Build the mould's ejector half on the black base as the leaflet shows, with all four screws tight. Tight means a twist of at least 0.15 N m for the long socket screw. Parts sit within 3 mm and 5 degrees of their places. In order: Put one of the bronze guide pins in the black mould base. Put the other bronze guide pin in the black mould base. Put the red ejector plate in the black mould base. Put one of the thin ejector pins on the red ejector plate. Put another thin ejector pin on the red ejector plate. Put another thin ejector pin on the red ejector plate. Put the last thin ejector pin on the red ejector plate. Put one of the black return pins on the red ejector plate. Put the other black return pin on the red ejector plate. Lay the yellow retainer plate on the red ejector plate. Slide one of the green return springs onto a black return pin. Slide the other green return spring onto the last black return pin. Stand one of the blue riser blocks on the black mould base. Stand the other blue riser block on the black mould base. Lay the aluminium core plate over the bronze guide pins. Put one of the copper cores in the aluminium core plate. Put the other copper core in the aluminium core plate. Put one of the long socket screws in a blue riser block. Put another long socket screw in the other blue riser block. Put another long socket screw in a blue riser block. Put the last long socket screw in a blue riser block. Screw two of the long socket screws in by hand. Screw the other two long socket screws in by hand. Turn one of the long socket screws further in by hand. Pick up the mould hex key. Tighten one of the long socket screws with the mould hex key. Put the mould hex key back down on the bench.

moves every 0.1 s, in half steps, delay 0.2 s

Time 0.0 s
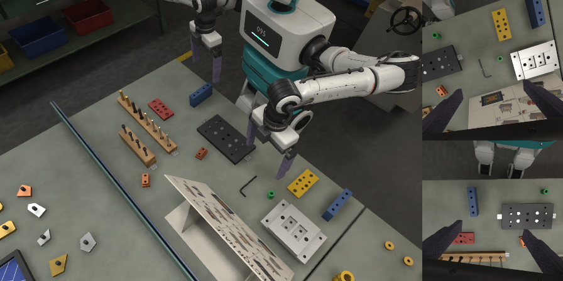C555 R496682457500600500556500417128e463639521 L541682361500600500556500417128e613617383

hold
B501500506
B505500521
L502500499 B509500538
L503502496 B512501548
R501500497 B511501546
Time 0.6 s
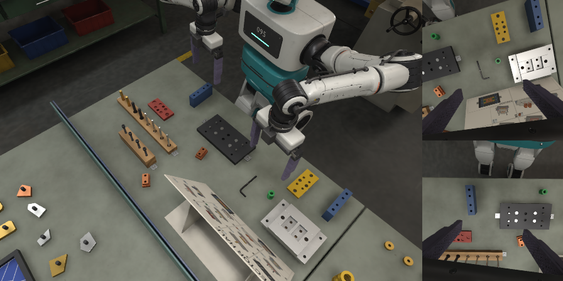C555 R497682452500600500561500420128e460639513 L548682358500600500561500421128e619617384

B508500534
L499498503 B503500515
L497498503
R499500503
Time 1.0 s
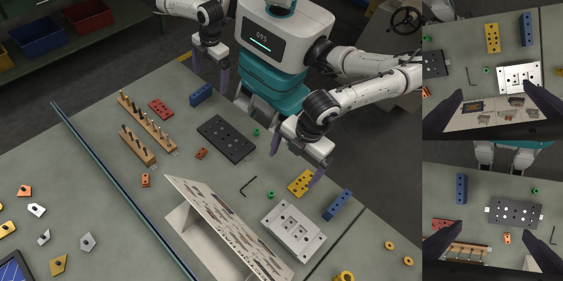C555 R500682441500600500568500427128e457638498 L561682353499600500569500427128e629617387

hold
hold
E498499
E481494
E452486
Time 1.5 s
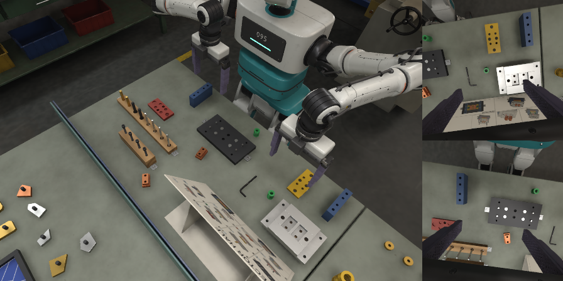C555 R500682442500600500568500427128e457639499 L560682354500600500568500427128e628617387

E423477
E407472
E413474
E439482
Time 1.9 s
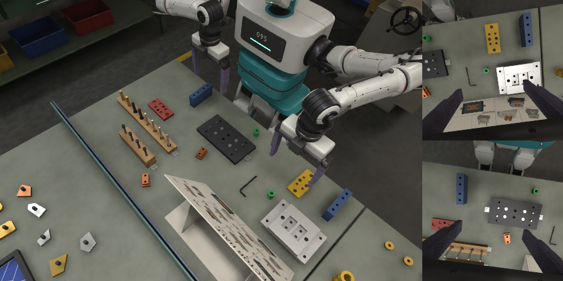C555 R500682442500600500568500427128e457639499 L560682354500600500568500427128e628617387

hold
hold
hold
hold
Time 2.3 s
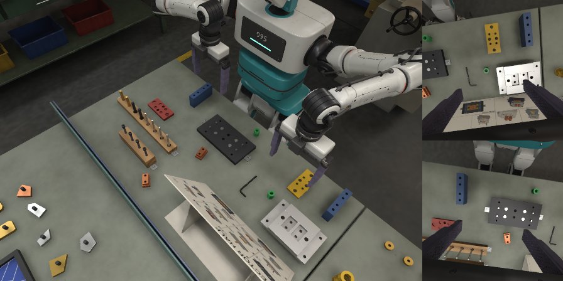C555 R500682442500600500568500427128e457639499 L560682354500600500568500427128e628617387

hold
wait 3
R501502499499502499500
R504504496497504497500
R508506491496506496500e499498504
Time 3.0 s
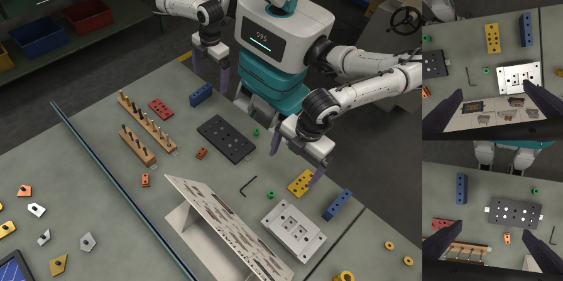C555 R500682442500600499568499426128e457639499 L561682354500600500568500427128e628617387

R511508488494510495500e497496506
R512510487493512493500e496498507
R515512484492514491500e496500507
R519512482491516489500e495498512
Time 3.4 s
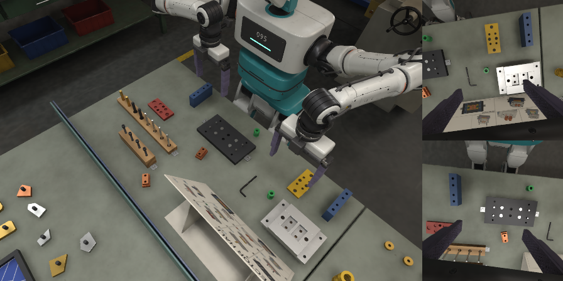C555 R502684439504600495562494422128e456638500 L560682354500600500568500427128e628617387

R520514480489520488500e494498513
R523514477489522485500e492500515
R524514476489524482500e491498519
R527512473487526478500e491496522
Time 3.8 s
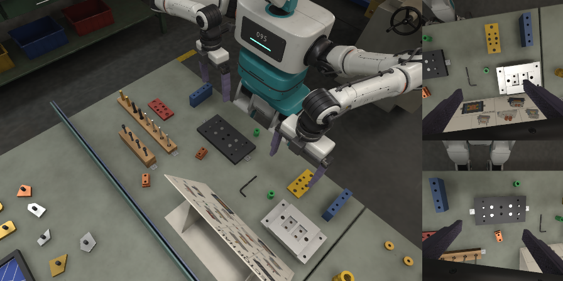C555 R507687435512598487549483415128e455638503 L561682354500600500568500427128e628617387

R528512471486528477500e491498522
R530510473487530475500e490504520
R531506471488532471500e490502523
R532504470490532467500e490498526
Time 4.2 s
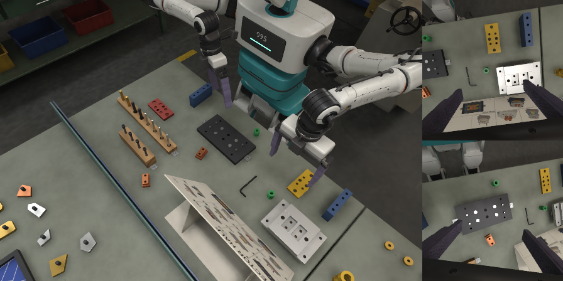C555 R513690429524594474526468409128e454638507 L561682354500600500568500427128e628617387

R531500471489534464500e489500528
R532496473489536461500e489500530
R531492474490536457500e489504530
R530484476493536454500e490500532
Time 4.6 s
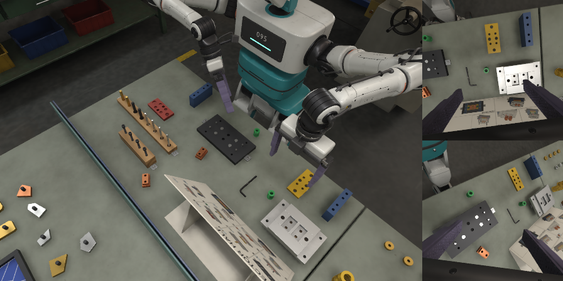C555 R520690422538582458492458410128e452637513 L560682354500600500568500427128e628617387

R526478477493536451500e490502532
R521470479494536447500e491502535
R519464482494536441500e492506533
R516452485494534438500e493502534
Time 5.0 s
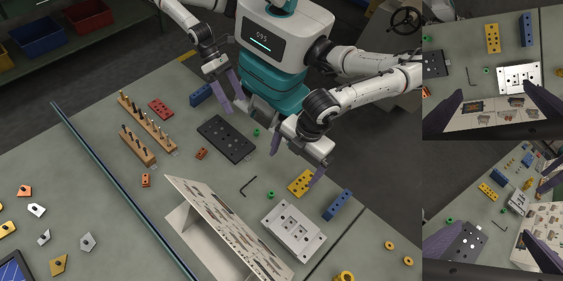C555 R525685417552563442452464420128e450637520 L561682354500600500568500427128e628617387

R518438486493530435500e493500532
R516420485492524434500e496500523
R515402484486522434500
R506386478481522437500
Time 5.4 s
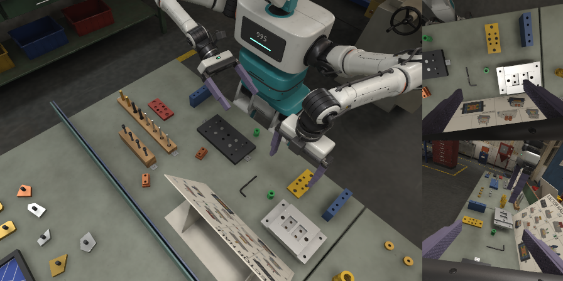C555 R529672414559532426424492435128e449637526 L561682354500600500568500427128e628617387

R492380476481524440500
R470384473481530443500e505484497
R446398473482538449500e507484493
R423420475486544453500e507486493
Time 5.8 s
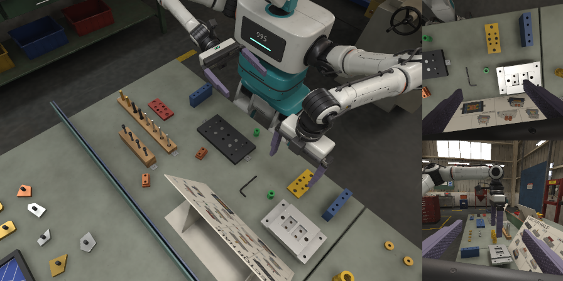C555 R527647409549495413415521451128e450634527 L560682354500600500568500427128e628617387

R404446479492548458500e507484493
R389470486496554462500e508484491
R375494499504560466500e508484491
R356514508509566465500e507486493
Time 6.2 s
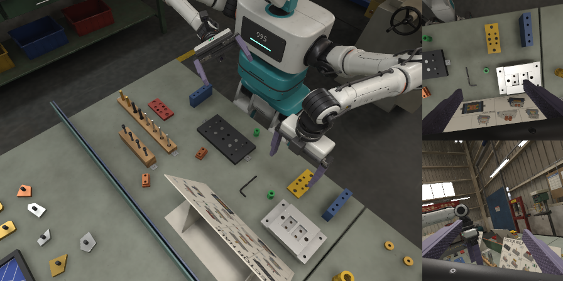C555 R506635405511479403414546480128e451630525 L560682354500600500568500427128e628617387

R334528515512570462500e505490491
R307538518510572450500e501500493
R283542524503574436500e497512495
R280548534494574425500e493520496
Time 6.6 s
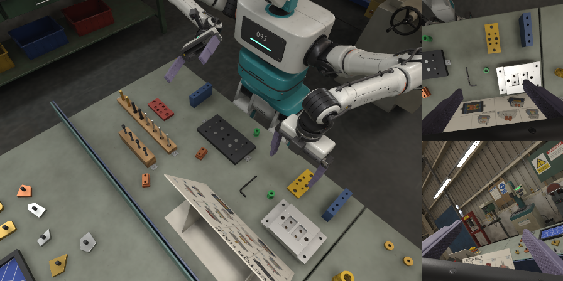C555 R471640408457491410434570525128e452629525 L561682354500600500568500427128e628617387

R297556547487572421500e493522496
R322564561484570424500e492522500
R351572574483568426500e493524496
R378580579482568430500e491524498
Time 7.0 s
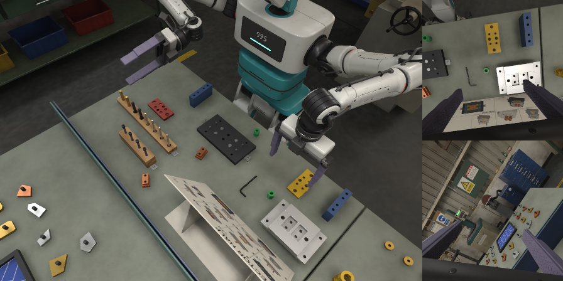C555 R427652419420522444500593537128e450633525 L561682354500600500568500427128e628617387

R405582582482566433500e493522499
R430582582482562439500e493522502
R452578578483558441500e493522502
R470574573486556444500e495518503
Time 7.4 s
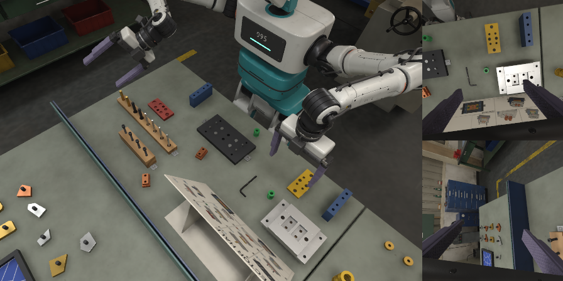C555 R406670437422559478558581510128e448639525 L560682354500600500568500427128e628617387

R485566565487554448500e496516502
R498558557487550451500e496516502
R506552551489546455500e496518504
R512544543490542457500e497514503
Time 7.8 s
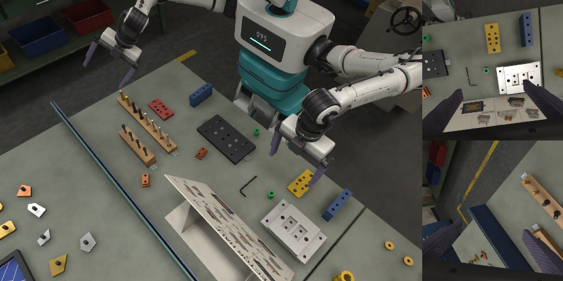C555 R402685451447585498582551472128e447642526 L560682354500600500568500427128e628617387

R516536536492538461500
R517528529492534466500
R517524523493530469500
R517518520494524471500
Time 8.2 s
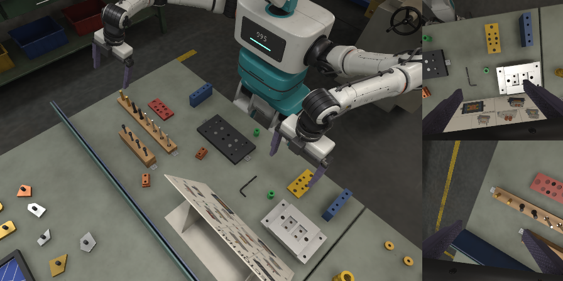C555 R406693459474597503580523445128e447646526 L561682354500600500568500427128e628617387

R515514516496520475500
R513508512496518480500
R512506508498516485500
R509506505499512489500
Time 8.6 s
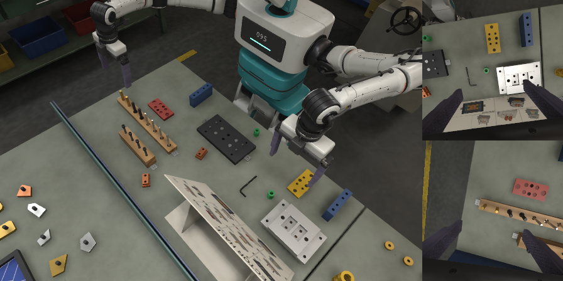C555 R409696463494600501573505432128e446648527 L560682354500600500568500427128e628617387

R506504503498506493500
R503502503498504496500
hold
R500500500
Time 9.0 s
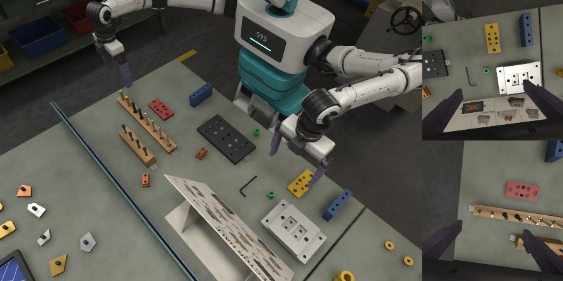C555 R410697464500600500568500427128e446649527 L560682354500600500568500427128e628617387

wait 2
R500530500500498500460e499504510
R500562500500498500460e497522516
R499588501500500500460e494536513
R499596499
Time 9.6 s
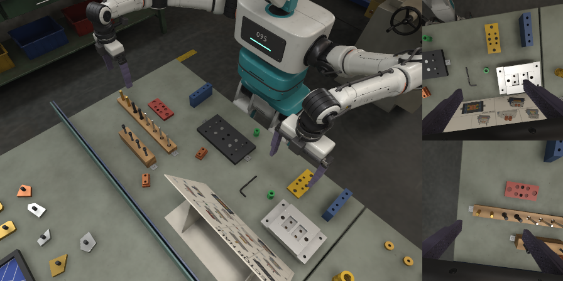C555 R411701464500600500569500427128e446651528 L561682354500600500568500427128e628617387

R500580500499500501460
R499554501499500501460
R500526500500500500460
R500508500500500500474
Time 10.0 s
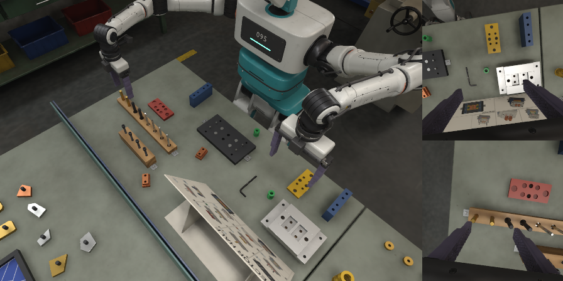C555 R410719464500600500569500427071e445658531 L560682354500600500568500427128e628617387

hold
hold
R499520501
R500538503
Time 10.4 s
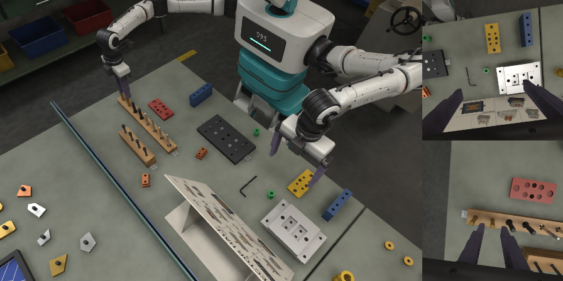C555 R410721464500600500568500427034e445659531 L561682354500600500568500427128e628617387

R500546503
R500538500500500500466
R500522500
R500508500
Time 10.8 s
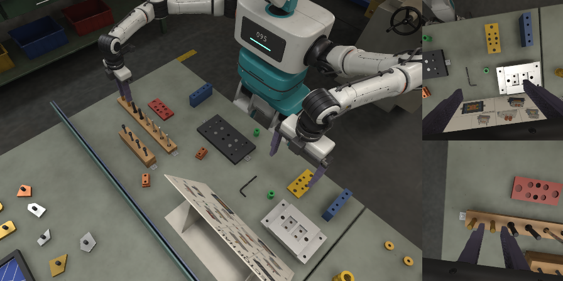C555 R410729464500600500568500427034e445663531 L560682354500600500568500427128e628617387

hold
hold
hold
R500496500
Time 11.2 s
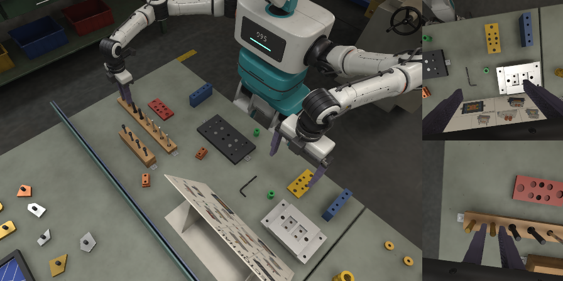C555 R410731464500600500569500427011e445663531 L561682354500600500568500427128e628617387

R500480500
R500460500
R500448500
R500444500
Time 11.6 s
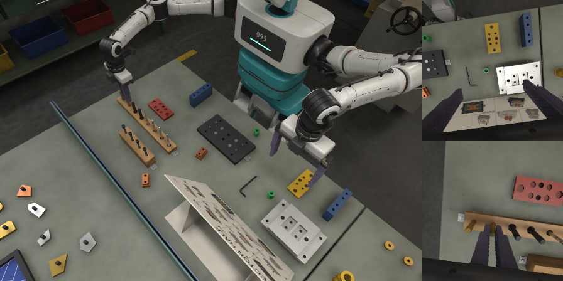C555 R410728464500600500569500427011e445661531 L560682354500600500568500427128e628617387

R501444499e501470496
R501444499
R501442499
R505446497
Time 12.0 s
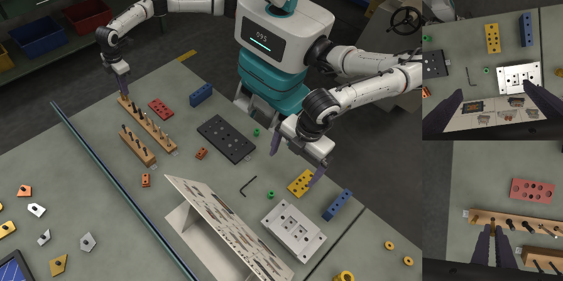C555 R410716464500600500568500427011e445656531 L560682354500600500568500427128e628617387

R525456490
R549468482
R576490469
R601510459e501502493
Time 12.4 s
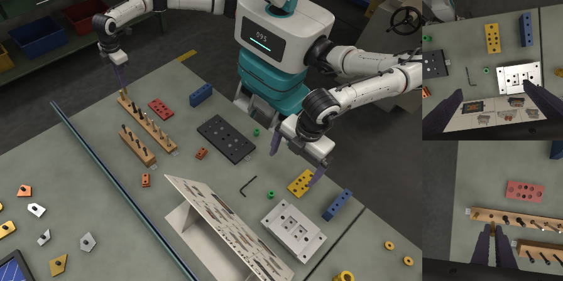C555 R414706463500600500568500427011e445652530 L560682354500600500568500427128e628617387

R614520454e502502480
R616520454e503504470
R618522452500500497500e505508459
R615520452e507506453
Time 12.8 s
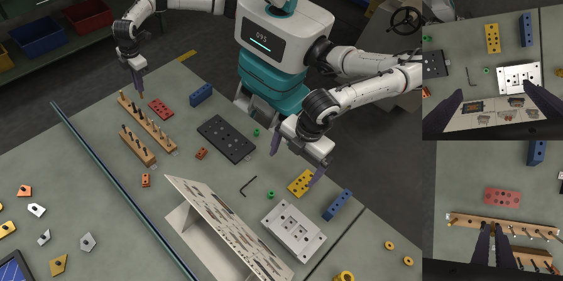C555 R436707453499600500568501427011e446653526 L561682354500600500568500427128e628617387

R615520452e511504446
R616520454
R616520454
R614518454
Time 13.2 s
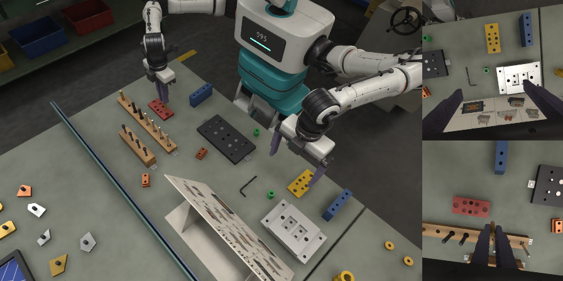C555 R461712443499600500568501427011e448654514 L560682354500600500568500427128e628617387

R614520454
R616522454e538502424
R616520454
R614518454
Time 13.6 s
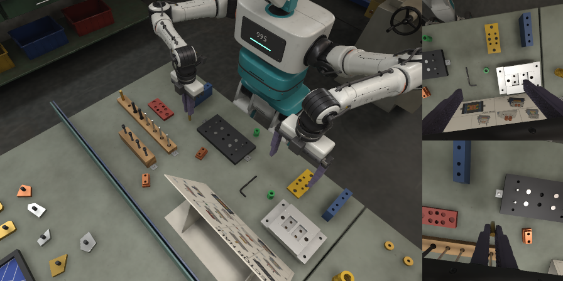C555 R486717432499600500568501427011e455655497 L560682354500600500568500427128e628617387

R601520459500500497500
R582522466
R551526479
R525528490
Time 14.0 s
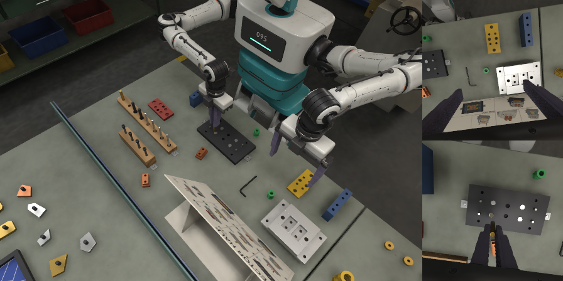C555 R509721423500600501568501427011e466657482 L561682354500600500568500427128e628617387

R508518497
hold
hold
hold
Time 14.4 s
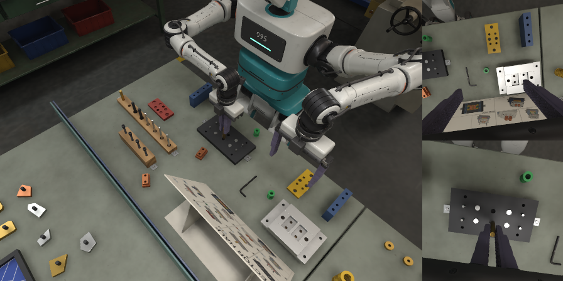C555 R514726420500600500568500427011e468660480 L560682354500600500568500427128e628617387

hold
R497502500
R496506502
R497506503
R497506503
R499506501
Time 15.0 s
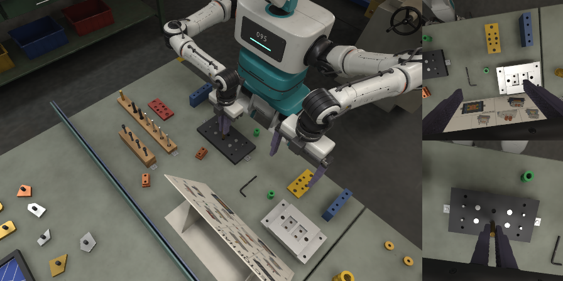C555 R514727421500600500568500427011e468660480 L560682354500600500568500427128e628617387

R500508500
R500508500
R500508500
R500510500
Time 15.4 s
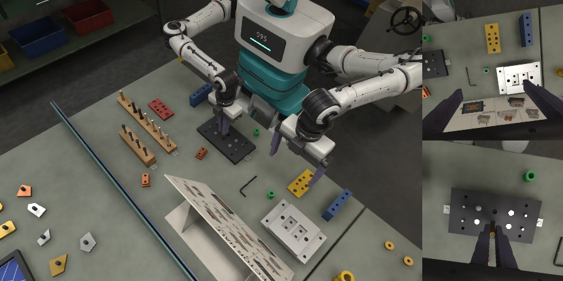C555 R514728421500600500568500427011e467661480 L560682354500600500568500427128e628617387

R499510501
R499510501
R499510501
hold
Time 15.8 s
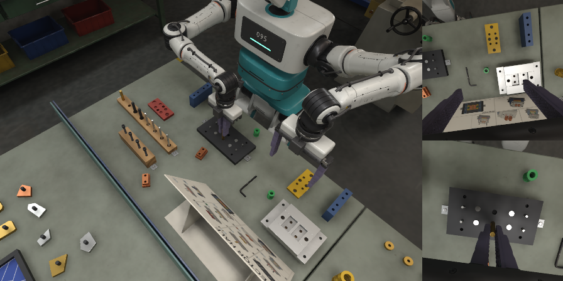C555 R514730421501600500568500427011e467662481 L561682354500600500568500427128e628617387

hold
R499502501501500501513
hold
hold
hold
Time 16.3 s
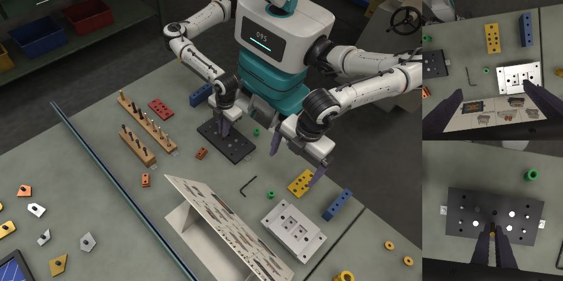C555 R514731421500600500568500427011e467663480 L561682354500600500568500427128e628617387

hold
hold
R503494500
R501474499
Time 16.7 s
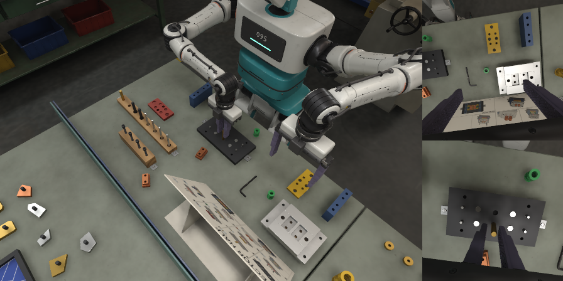C555 R513731421500600500568500427024e467663480 L560682354500600500568500427128e628617387

R500450500500500500510e499468501 Le500500500
R490434505e493458507
R474432511
R439454526500500500500
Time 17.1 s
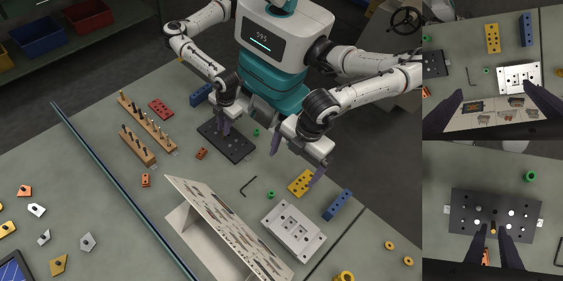C555 R513724421500600500568500427024e467657481 L560682354500600500568500427128e628617387

R406482542
R389498549
R388504550
R388504550e455500583
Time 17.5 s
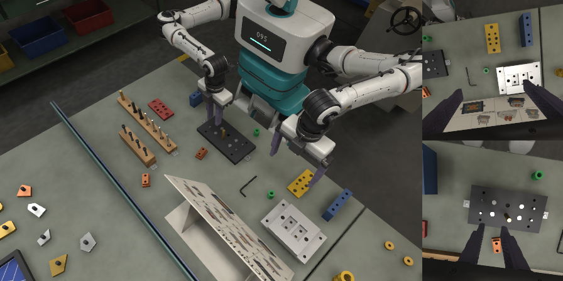C555 R498716428500600500568500427034e457655494 L560682354500600500568500427128e628617387

R387504552
R387502552
R387504552
R387504549
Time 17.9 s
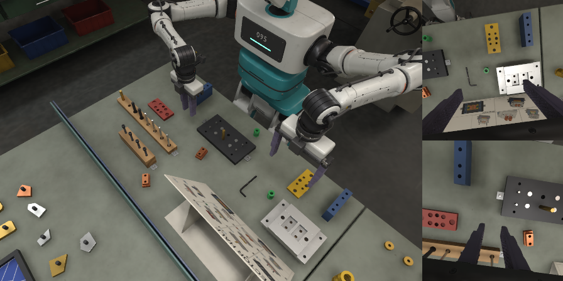C555 R474717440501600500568500427034e448656513 L561682354500600500568500427128e628617387

R387504549
R387504552500500503500e491498561
R387504552e495494554
R387504549
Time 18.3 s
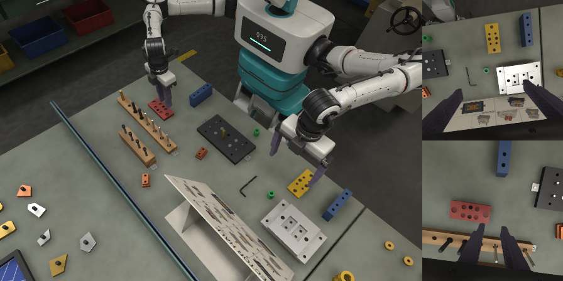C555 R449717451501600500568500427034e445658527 L560682354500600500568500427128e628617387

R387502549
R387502552
R390504552
R399504544e500498506
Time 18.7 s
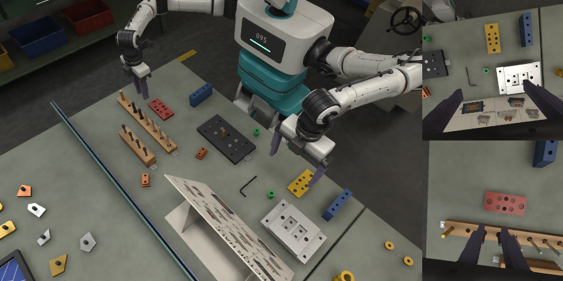C555 R424718462501600500569500427034e445658535 L561682354500600500568500427128e628618387

R414506536e501496499
R445514523e500502494
R471520512e501508499
R489514503e500504500
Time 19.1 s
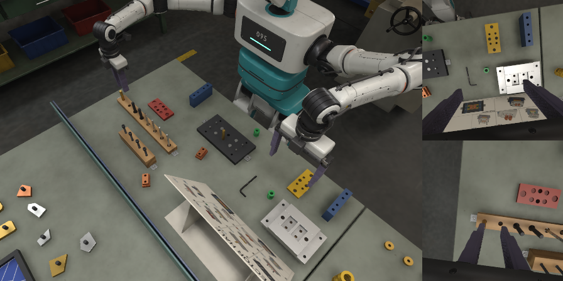C555 R404719472501600500568499427034e445658535 L560682354500600500568500427128e628617387

hold
hold
hold
R501520499
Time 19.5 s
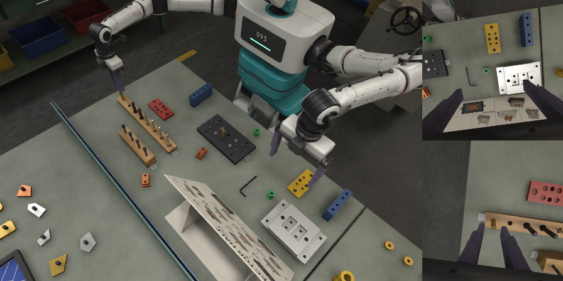C555 R402722473500600500569500427034e445659535 L561682354500600500568500427128e628617387

R503538497
R503544497
R500536497500500500466
R500522500
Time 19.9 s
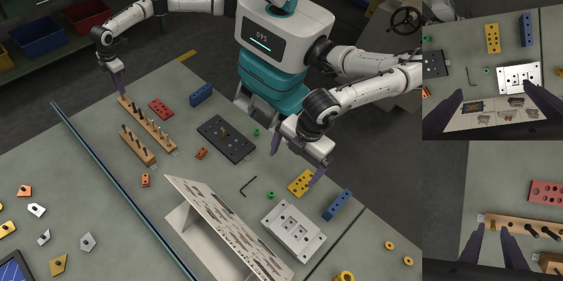C555 R402727473500600500568500427034e445662535 L560682354500600500568500427128e628617387

hold
hold
hold
hold
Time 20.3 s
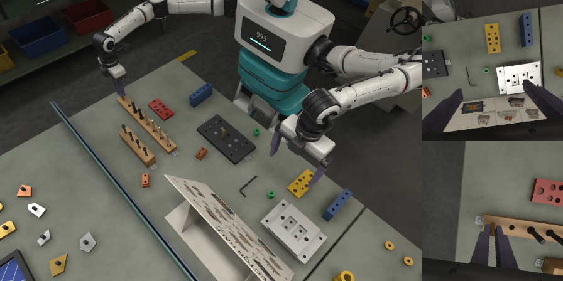C555 R402731473500600500568500427011e445663534 L560682354500600500568500427128e628617387

R500496500
R500480500
R501462499
R505450497
R515448495
